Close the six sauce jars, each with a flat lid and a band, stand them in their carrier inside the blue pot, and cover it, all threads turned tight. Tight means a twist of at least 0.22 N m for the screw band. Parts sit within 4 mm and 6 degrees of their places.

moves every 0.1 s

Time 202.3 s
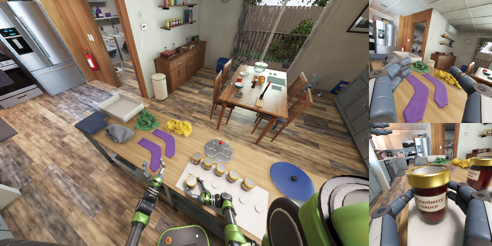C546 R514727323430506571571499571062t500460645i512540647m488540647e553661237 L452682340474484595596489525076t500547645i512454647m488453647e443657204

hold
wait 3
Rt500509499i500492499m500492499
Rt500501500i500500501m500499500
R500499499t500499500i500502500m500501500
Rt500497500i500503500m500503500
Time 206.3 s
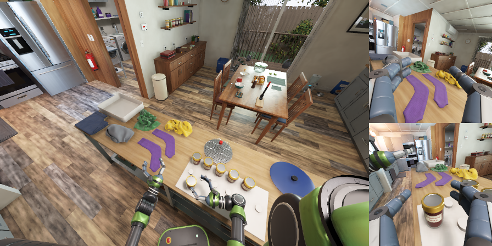C546 R522701315430506571571499571079t500451645i512548647m488547647e542657219 L452682340474483595596489525076t500547645i512454647m488453647e443657204

hold
R500500500495499498500
R499500501490498496500
R498499502483496493500
R498499503476496490500
R497499504469496486500
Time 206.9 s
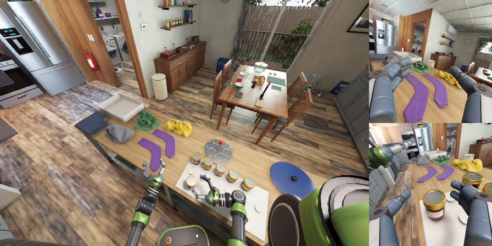C546 R521702316428522566568506573079t500451645i512548647m488547647e543657218 L452682340474483595596489525076t500547645i512454647m488453647e443657204

R497499504464497483500
R496498505462500480500
R496498505462504478500
R496498505464509477500
R495499504466513476500
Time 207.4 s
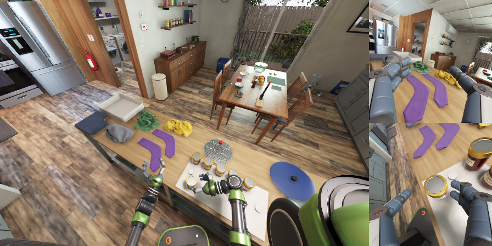C546 R520703317442570542574522564079t500451645i512548647m488547647e551658220 L452682340474483595596489525076t500547645i512454647m488453647e443657204

R495499504468519477500
R494499504470524477500
R494500504473530479500
R494500505476535480500
R493501506479540483500
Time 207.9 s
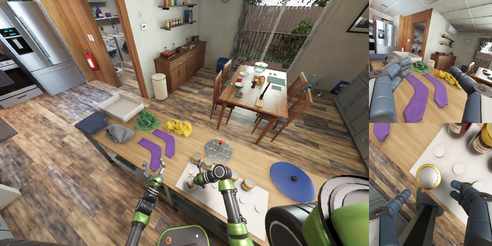C546 R519703319480596520596514526079t500451645i512548647m488547647e558660227 L452682340474483595596489525076t500547645i512454647m488453647e443657204

R492502507482544486500
R490505508485547490500
R489507509488547494500
R488509510492543497500
R488509510495537500500
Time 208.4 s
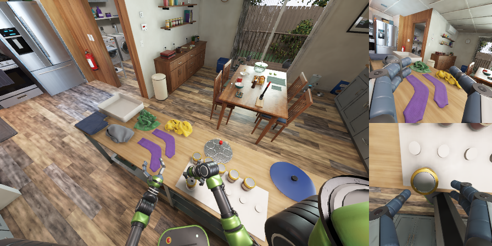C546 R516705322502600504595499468079t500451645i512548647m488547647e560661234 L452682340474483595596489525076t500547645i512454647m488453647e443657204

R490509508497528502500
R492507506499520502500
R495505503500512502500
R498504501
R500502499
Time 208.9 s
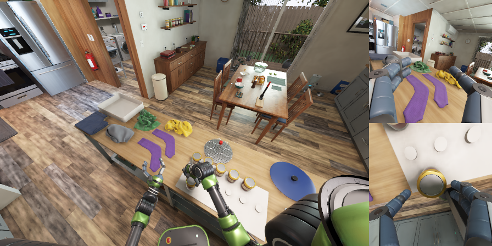C546 R512709325501600499578499438079t500451645i512548647m488547647e560661236 L452682340474483595596489525076t500547645i512454647m488453647e443657204

R501501499500500500500
hold
hold
hold
R500507499
R501514499
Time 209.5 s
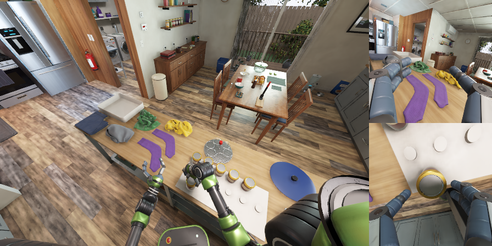C546 R512709325501600499578499438079t500451645i512548647m488547647e560661236 L452682340474483595596489525076t500547645i512454647m488453647e443657204

R501521498
R501521498
R500516499
R500508499
hold
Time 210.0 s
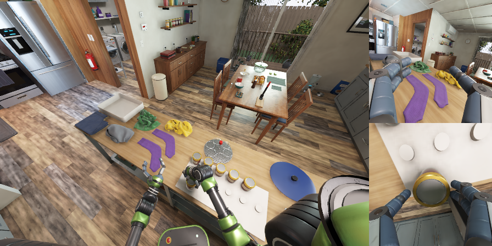C546 R512717325501600499578499438079t500451645i512548647m488547647e560661235 L452682340474483595596489525076t500547645i512454647m488453647e443657204

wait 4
R500499499
hold
hold
Rt500506500i500495500m500495500
hold
hold
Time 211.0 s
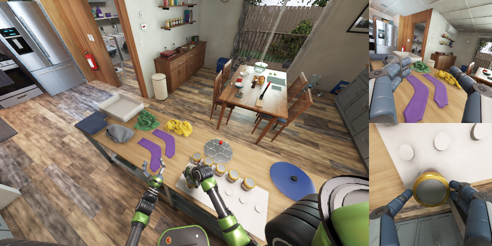C546 R512717325501600499578499438071t500456645i512544647m488544647e561661235 L452682340474483595596489525076t500547645i512454647m488453647e443657204

Rt500505500i500495500m500495500
Ri500495500m500495500
Rt500506500
Rt500517498i500487499m500487499
Rt500528494i500479497m500479497
Rt500528493i500479496m500479496
Rt500526494m500479496
R501497499t500522495i500481497m500481497
R501492499t500519497i500484498m500484498
R501485499t500517497i500486498m500486498
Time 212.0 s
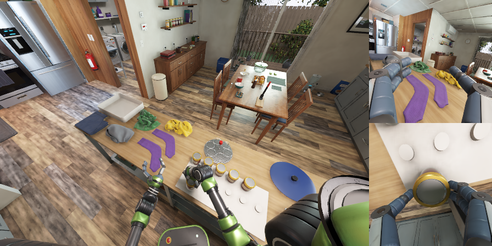C546 R513716324501600499578499438064t500460645i512541647m488541647e561661235 L452682340474484595596489525076t500547645i512454647m488453647e443657204

R501477499t500516497
R507469499t500515498i500487499
R519460500m500487499
R537462501
R556472502
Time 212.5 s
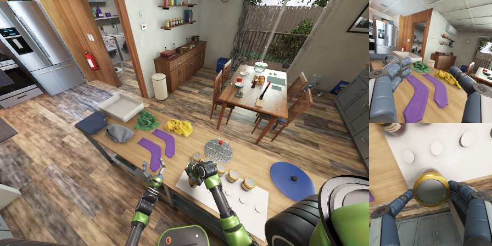C546 R516706325501600500578499438065t500460645i512542647m488542647e560661234 L452682340474484595596489525076t500547645i512454647m488453647e443657204

R568485502
R570494502t500516497i500486498m500486498
R562497502
R549499502
R533499501
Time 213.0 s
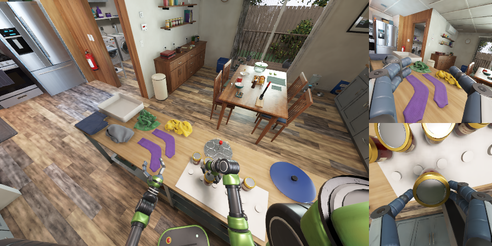C546 R543701326500600499578500438065t500460645i512542647m488541647e555660231 L452682340474483595596489525076t500547645i512454647m488453647e443657204

R518499501
hold
hold
hold
hold
hold
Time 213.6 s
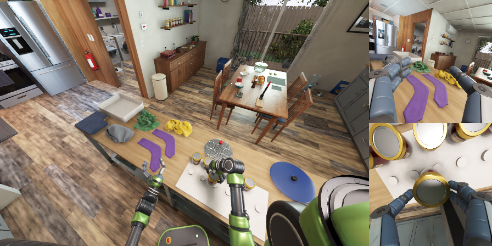C546 R548701327501600499578499438065t500460645i512542647m488541647e554661231 L452682340474483595596489525076t500547645i512454647m488453647e443657204

B501501500
B502503500
B503504500
B504505500
B504506500
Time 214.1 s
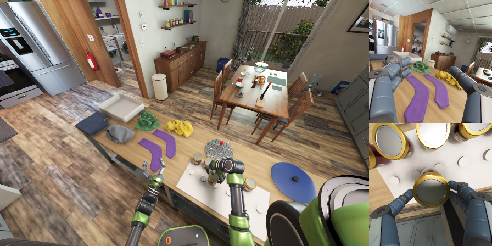C546 R548701327501600499578499438065t500460645i512542647m488541647e554661232 L452682340474483595596489525076t500547645i512454647m488453647e443657204

B505508500
B506508499
B506508499
B506508500
B506509500
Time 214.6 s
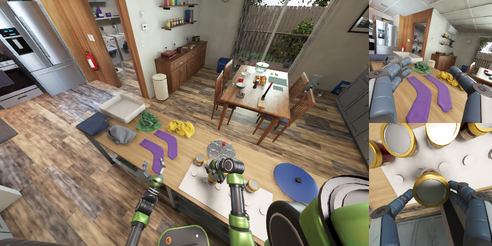C546 R548701327501600499578499438065t500460645i512542647m488541647e554661231 L452682340474484595596489525076t500547645i512454647m488453647e444657204

B506509500
B505508500
B505507500
R500498498 B505506499
B504505499
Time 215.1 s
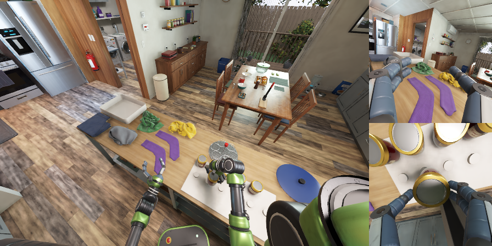C546 R548701327501600499578499438065t500460645i512542647m488541647e554661231 L452682340474484595596489525076t500547645i512454647m488453647e444657204

B503504500
B502503500
hold
hold
B501502500
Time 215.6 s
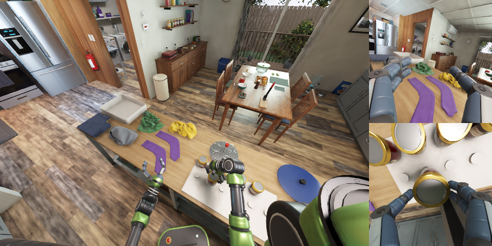C546 R548701326501600499578499438065t500460645i512542647m488541647e554661231 L452682340474484595596489525076t500547645i512454647m488453647e443657204

B502503500
B503504500
B504505500
B505507500
B505508500
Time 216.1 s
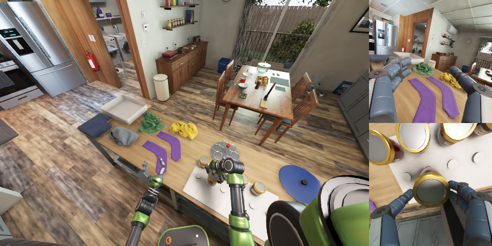C546 R548701327501600499578499438065t500460645i512542647m488541647e554661231 L452682340474483595596489525076t500547645i512454647m488453647e443657204

B505508500
B506508500
B506509499
B506509499
B506508500
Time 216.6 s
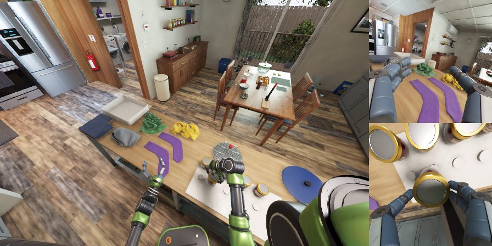C546 R548701327501600499578499438065t500460645i512542647m488541647e554661231 L452682340474483595596489525076t500547645i512454647m488453647e444657204

B506507500
B505507500
B504507500
B504505500
B503504500
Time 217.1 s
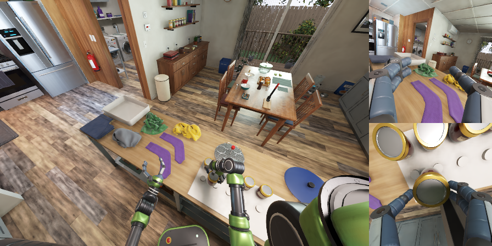C546 R548701327501600499578499438065t500460645i512542647m488541647e554661231 L452682340474484595596489525076t500547645i512454647m488453647e444657204

hold
hold
B501501500
B502502499
B502504499
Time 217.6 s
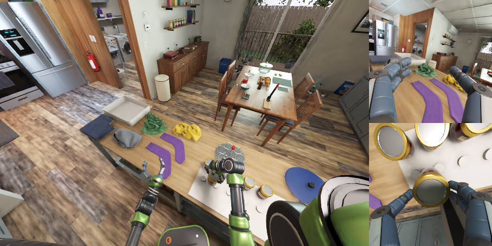C546 R547701327501600499578499438065t500460645i512542647m488541647e553661232 L452682340474483595596489525076t500547645i512454647m488453647e443657204

B503505500
B504506500
B506507500
B506508500
B506509500
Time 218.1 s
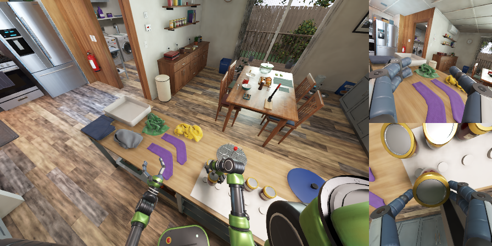C546 R548701327501600499578499438065t500460645i512542647m488541647e554661231 L452682340474484595596489525076t500547645i512454647m488453647e444657204

B506508499
B506508499
B506508500
B505508500
B504507500
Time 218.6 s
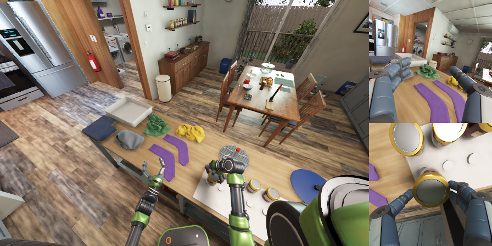C546 R548701327501600499578499438065t500460645i512542647m488541647e554661231 L452682340474484595596489525076t500547645i512454647m488453647e443657204

B503505500
B503504500
hold
hold
hold
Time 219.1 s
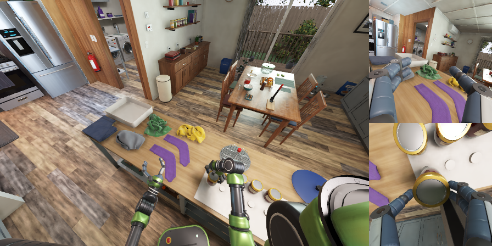C546 R548701326501600499578499438065t500460645i512542647m488541647e554661231 L452682340474484595596489525076t500547645i512454647m488453647e443657204

hold
hold
hold
hold
R500488499
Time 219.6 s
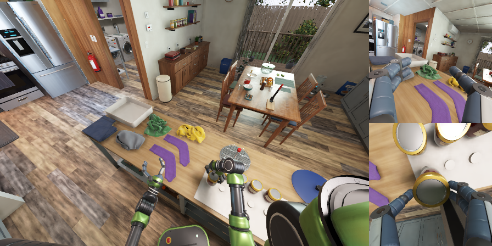C546 R548701327501600499578499438065t500460645i512542647m488541647e554661231 L452682340474484595596489525076t500547645i512454647m488453647e443657204

R500476499
R501457500
R503444502500501500500
R513441514500505500500
R525447529500510500500
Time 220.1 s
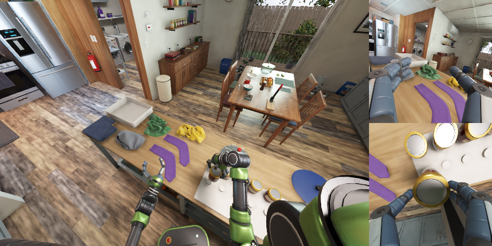C546 R550683329501600500577499436064t500460645i512542647m488541647e554661237 L452682340474483595596489525076t500547645i512454647m488453647e443657204

R537465545500515500500
R546481555500518500500t500515498i500487498
R551493560500520500500
R553497562500521500500
R552497562500521499500
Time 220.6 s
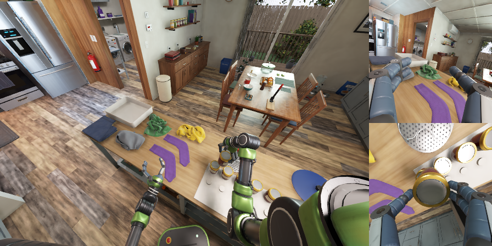C546 R566677349500600499560499420065t500459645i512541647m488541647e559661261 L452682339474484595596489525076t500547645i512454647m488453647e443657203

R552497561501522499500
R551497561501522499500
R552498561501522499500
R552498562501521499500
R552498562501521499500
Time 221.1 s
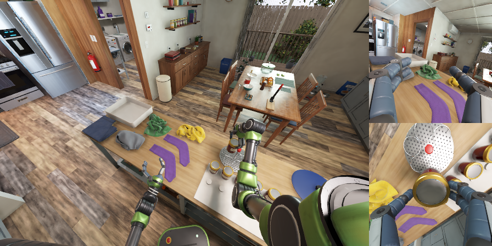C546 R590677378500600498530498405065t500459645i512541647m488541647e568653283 L452682339474484595596489525076t500547645i512454647m488453647e443657203

R551498563501521499500
R550502560501520499500
R542519551501517499500
R532539538501513499500
R518557522
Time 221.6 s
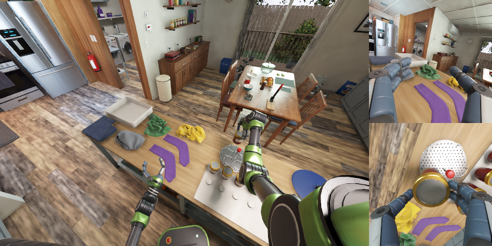C546 R607685400499600498506498400065t500459645i512541647m488541647e577640302 L452682339474484595596489525076t500547645i512454647m488453647e443657203

R508563509
R501556501
R498543498
R497527498
R497515499
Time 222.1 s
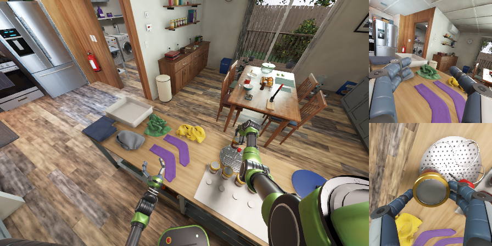C546 R609705401500600499504499400065t500459645i512541647m488541647e578638304 L452682339474484595596489525076t500547645i512454647m488453647e443657203

R498506499
R499501499
hold
hold
R499498498
hold
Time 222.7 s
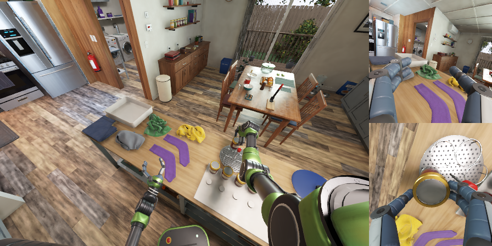C546 R609706401500600499504499400065t500459645i512541647m488541647e578638304 L452682339474483595596489525076t500547645i512454647m488453647e443657203

hold
hold
hold
R498496498
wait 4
R496499499
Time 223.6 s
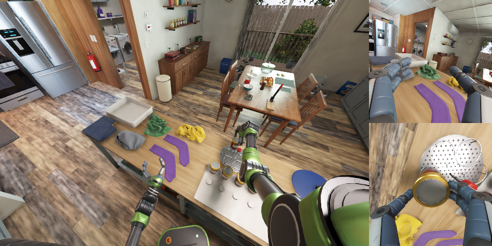C546 R608706401500600499504499400065t500459645i512541647m488541647e578639304 L452682339474483595596489525076t500547645i512454647m488453647e443657203

R495501498501501500500
R494504498
R496506498
R498509499
R499512499
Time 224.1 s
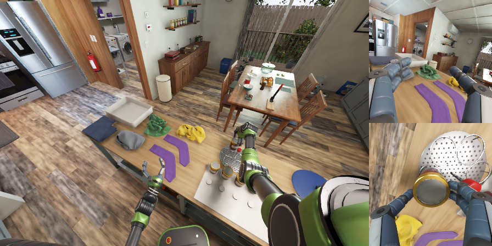C546 R607709401500600500503500400065t500459645i512541647m488541647e577639304 L452682339474483595596489525076t500547645i512454647m488453647e443657203

R500514499
R499515499
R499513499
R499510498
R499505498
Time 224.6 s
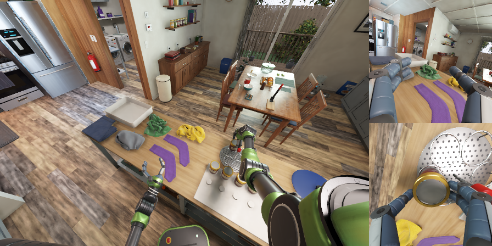C546 R607715401500600499503499400065t500459645i512541647m488541647e577637305 L452682339474484595596489525076t500547645i512454647m488453647e443657203

R499501498
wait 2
R499498499t500512499i500490499m500490499
R499497499t500504500i500497500m500497500
R499495499t500499500i500501500m500501500
R499492499t500498500i500502500m500502500
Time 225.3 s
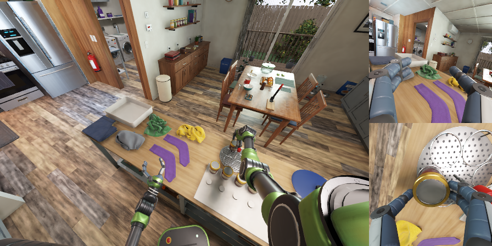C546 R607716401500600500503500400067t500458645i512542647m488542647e578637306 L452682339474483595596489525076t500547645i512454647m488453647e443657203

R499485498t500497500i500503500m500503500
R499478498t500496500i500504500m500504500
R499472498500498500500t500496500i500504500m500504500
R497470495500497500500t500497500i500502500m500502500
R490470481500493500500
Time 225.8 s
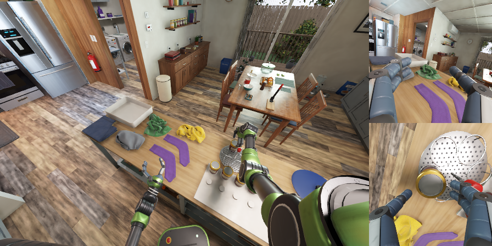C546 R607708401500600500505500400076t500453645i512547647m488547647e577639304 L452682339474483595596489525076t500547645i512454647m488453647e443657203

R480474462499490500500
R471482443499488500500
R465490432499487500500
R462496426500487500500
R461499424500486500500
